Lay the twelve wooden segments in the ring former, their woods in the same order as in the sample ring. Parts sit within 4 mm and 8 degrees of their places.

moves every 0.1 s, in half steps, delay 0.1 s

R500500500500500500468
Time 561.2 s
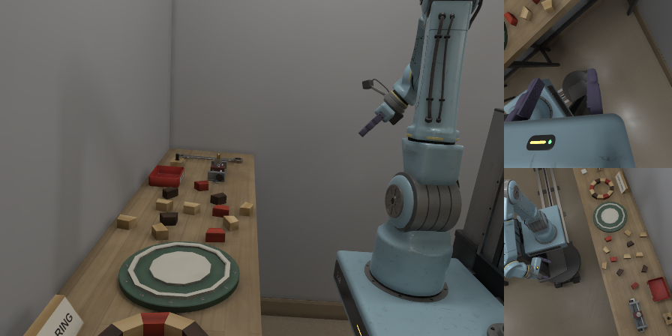C517 R583553527442579519536505593072e591467452

R494504500500504500500
R485510499501512502500
R468518498503520503500
R449528501504528505500
R434534504505532507500
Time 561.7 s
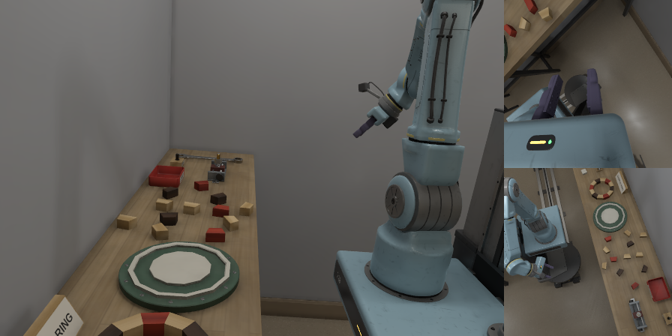C517 R578556527443578526546504589040e591467451

R429536508506534506500
R433534508506530506500
R443528507506526504500
R450524509506522504500
R452524508506520504500
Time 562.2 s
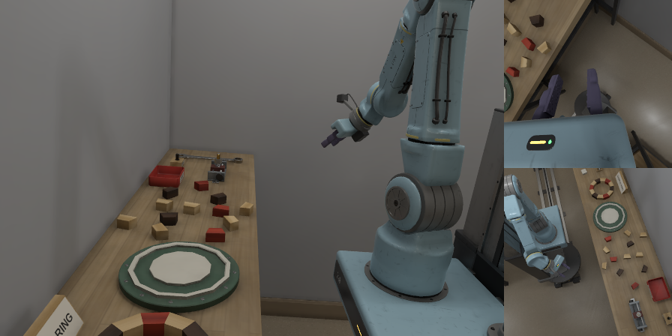C517 R561565529449574545569503573040e587467450

R454524507504520505500
R458522506504520505500e469506515
R458522506505520502500e458506514
R457522504505520502500e451508513
R458524502503522503500e444510511
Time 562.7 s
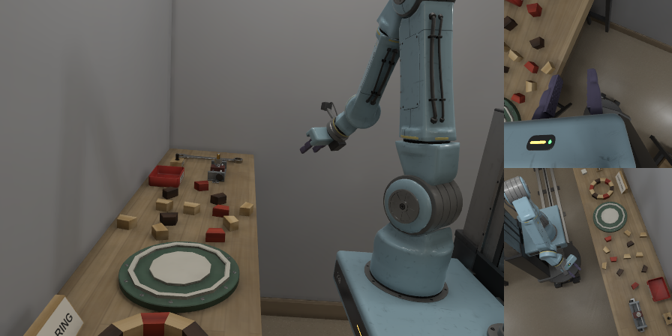C517 R549572531457570557581503559040e580469454

R458524500503522503500e439512506
R463522498504520501500
R471518495503516501500
R475516494503516501500
R477518493500516500500
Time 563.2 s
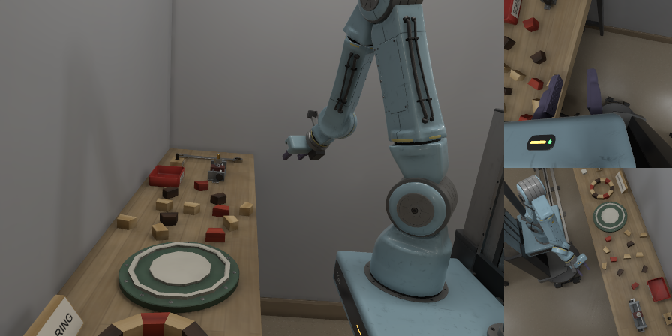C517 R539578530467568565590503543040e564472456

R473520490500514500500e428520481
R473520490500514500500e408528466
R472520486500516500500e406534454
R474520486500516500500e408538449
R474520486499516498500e412544446
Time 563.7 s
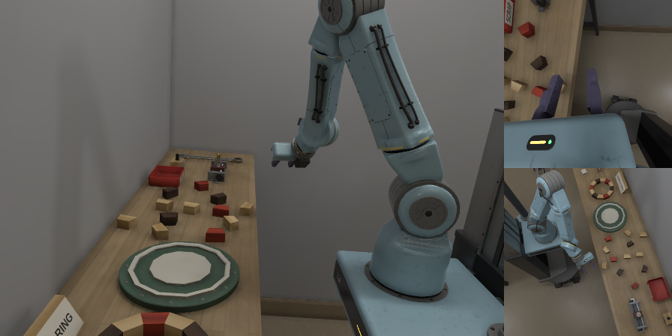C517 R532583527477568570596502529040e544478449

R469526479499522498500e401558428
R460534469497528499500e393576410
R453538461497532499500e402586400
R452540459499534498500e424582408
R452540459497534499500e444572424
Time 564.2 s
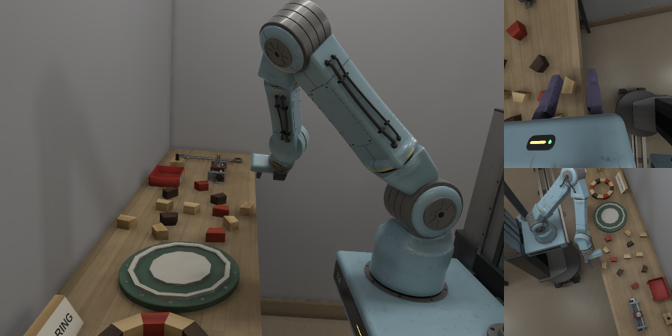C517 R522591519496569572600501505040e518495428

R449540463497534499500
R454538471499534498500
R459532478499532498500
R470524487500524500500
R483518493500516500500
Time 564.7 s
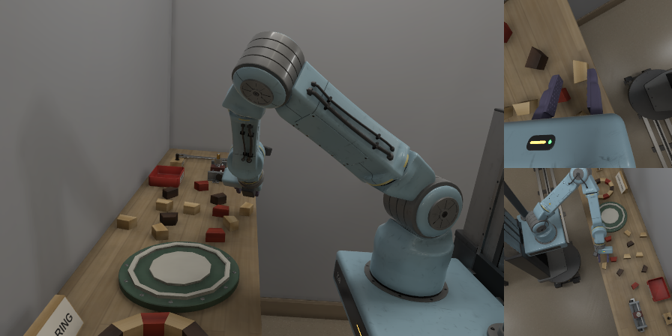C517 R509601511518569570597500475040e508510415

R490516497500508500500
R496514499
R500510500e499500509
R500506500
hold
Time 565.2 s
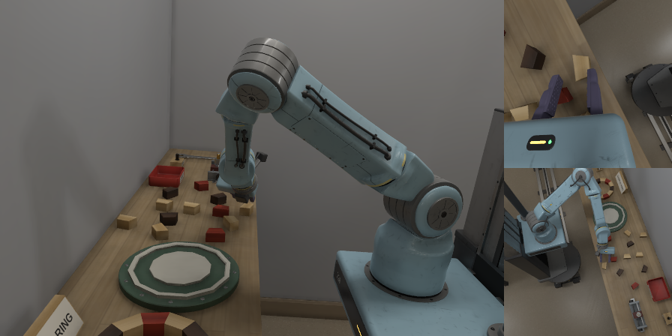C517 R508605510522569569595500470040e506512417

R500502500500502500500
R500500500
hold
hold
R501506504
R506516511500504500500e492508520
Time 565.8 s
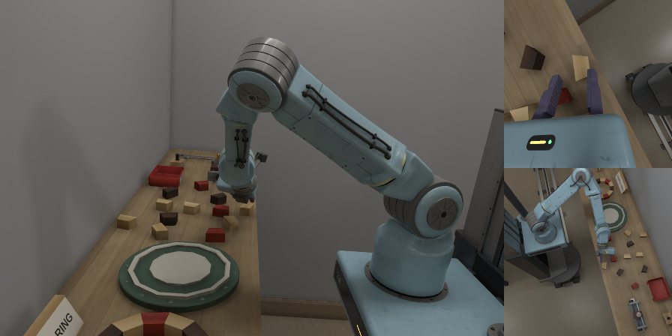C517 R508605510523569569595500469040e506512418

R508526518499506498500e488512532
R510532522499506498500e484518533
R508530518e484522527
R503524514
R501516508
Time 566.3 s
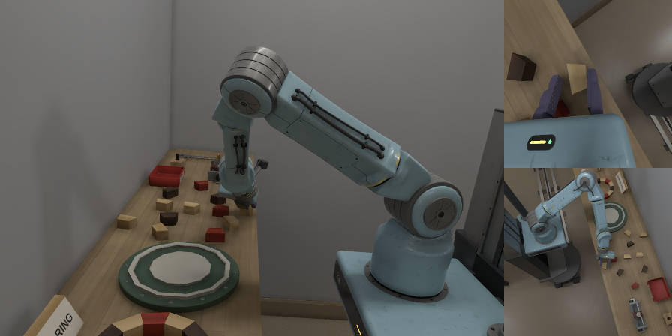C517 R510612515526569567594499465040e502516424

R501510502
R500504500
R500502500
R500502500500500500478
R500500500
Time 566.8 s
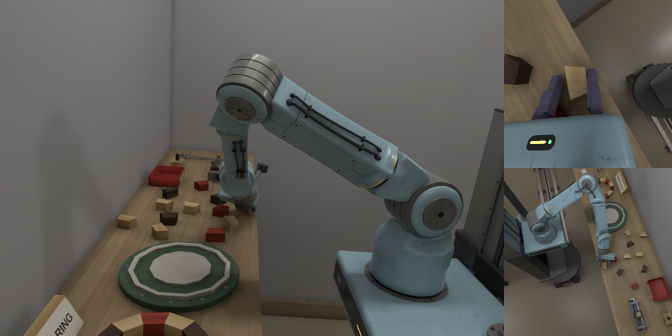C517 R510614516526569568594499465040e501519425

hold
hold
hold
hold
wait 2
R500490500e510482509
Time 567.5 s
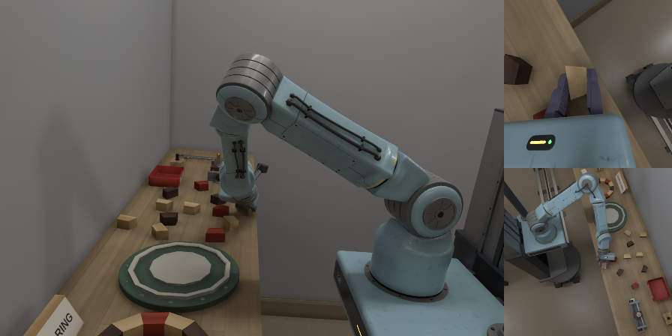C517 R510614516526569568594499465027e501519425

R500476500
R499458498500496500500e530450507
R495442491500490500500e542436498
R490432478500480500500
R481430464500470500500
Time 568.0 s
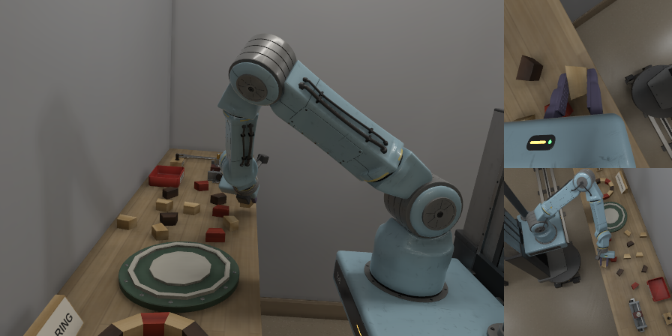C517 R509606515523569568595499469027e507508427

R474434456500464500500
R472440455500464500500
R469456454500464500500
R467476454500464500500
R465490455500464500500
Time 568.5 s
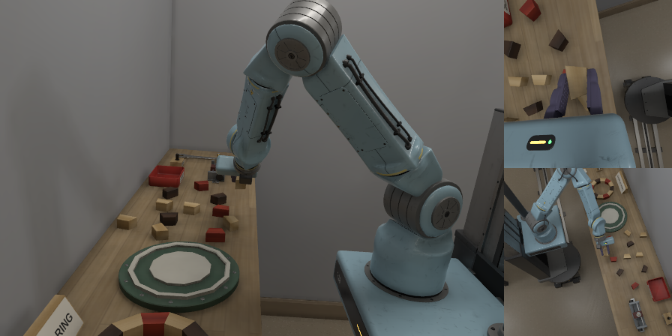C517 R503589503500569572600499501027e521496411

R465498453500462500500
R463500454502462499500
R462500452502462499500
R464500451500464500500
R467502452501464502500
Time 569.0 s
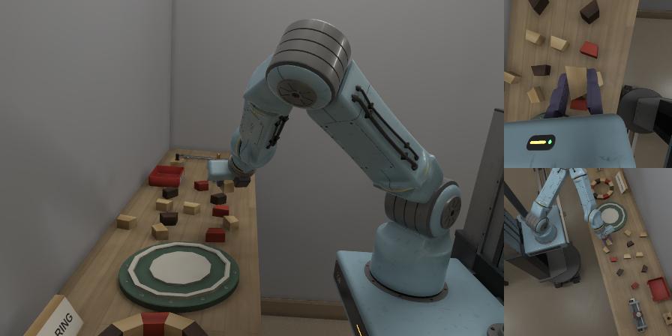C517 R492587490475569568593499536027e520507389

R467502452501464502500e507520466
R468500450500464500500e512508475
R474500450498464501500e513506476
R475500447498462501500e514508478
R477500446501462502500e515502482
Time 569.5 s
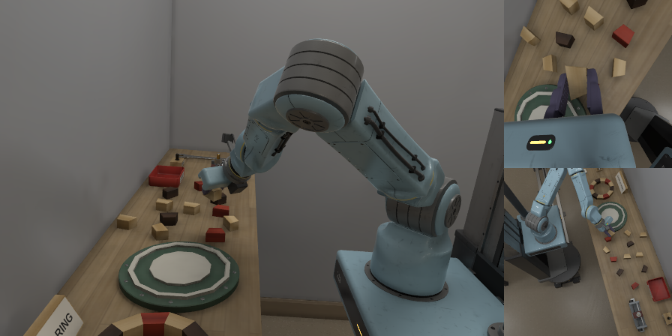C517 R484587477453569555576499565027e523512379

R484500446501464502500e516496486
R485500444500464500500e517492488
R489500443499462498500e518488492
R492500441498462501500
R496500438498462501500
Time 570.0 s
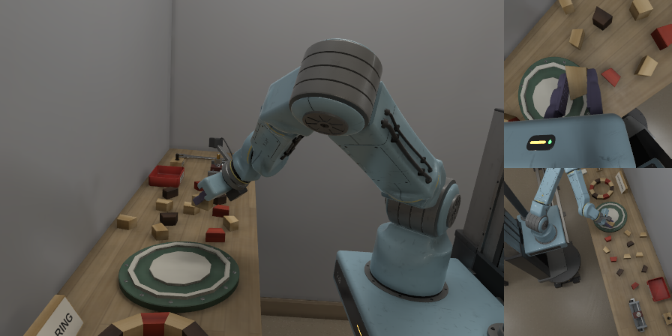C517 R479587462437569536548499588027e528511375

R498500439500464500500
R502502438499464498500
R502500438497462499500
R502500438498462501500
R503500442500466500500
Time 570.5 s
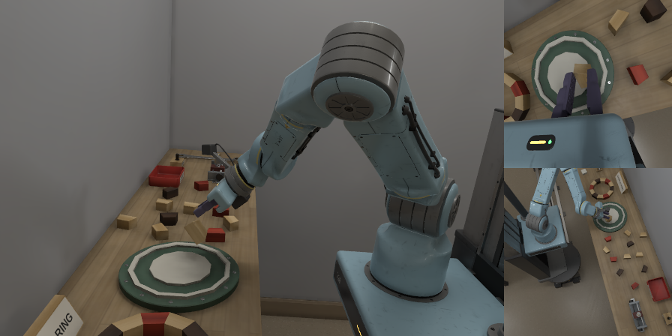C517 R479587444429569511514500599018e534505374

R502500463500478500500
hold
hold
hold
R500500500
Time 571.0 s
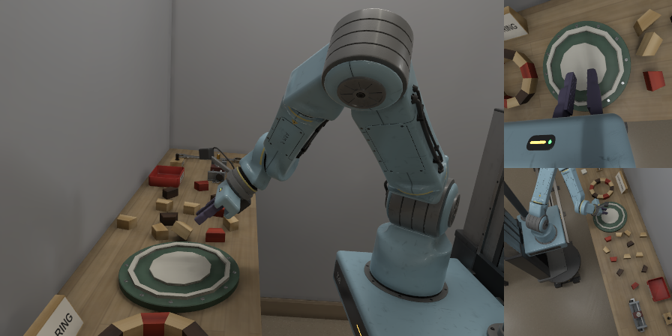C517 R479587437428569499498500600018e536502375

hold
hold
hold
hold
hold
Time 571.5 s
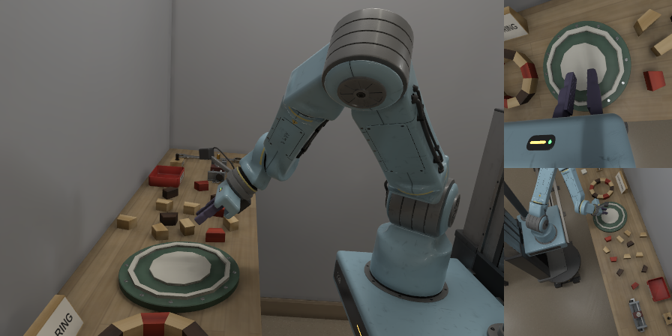C517 R479587437428569499498500600018e536502375

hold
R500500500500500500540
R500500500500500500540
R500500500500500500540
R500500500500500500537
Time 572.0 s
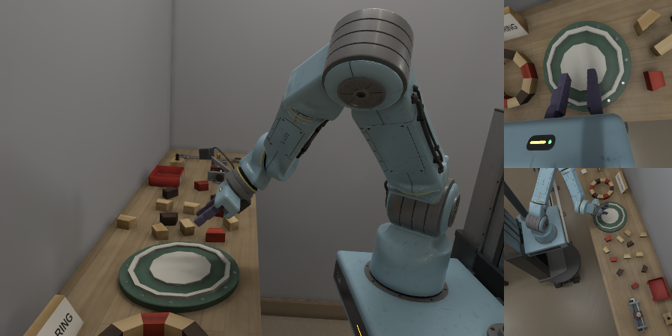C517 R479587437428569499498500600033e536502375

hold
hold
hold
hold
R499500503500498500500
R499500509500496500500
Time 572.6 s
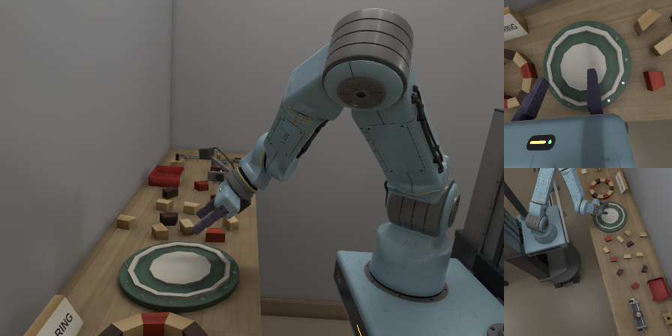C517 R479587437428569499498500600063e536502375

R496500525500492500500
R490498550501484502500
R483498574501480502500
R479500588500478500500
R481498591498476501500
